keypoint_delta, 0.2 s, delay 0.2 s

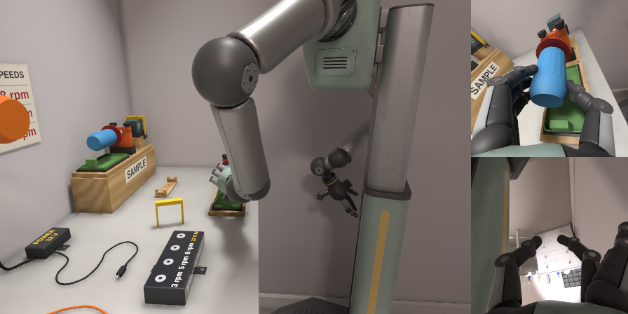R 479 524 1064, 62 78 -9, 30 -14 94, 25, tips 0 -22 145, 23 102 129, 0 21 146, -23 101 131. L -25 322 883, -16 25 95, 86 51 1, 50, tips 0 34 144, 23 -26 146, 0 -34 146, -23 -26 146. Base. Camera 1241, 0 27 96, 100 1 0

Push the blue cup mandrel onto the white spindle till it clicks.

R500500500499501496501499504t500500500i500499501m500501500r500502498 L502498506485495498511511498t500460483i500522493m500526493r500524492 B500500500
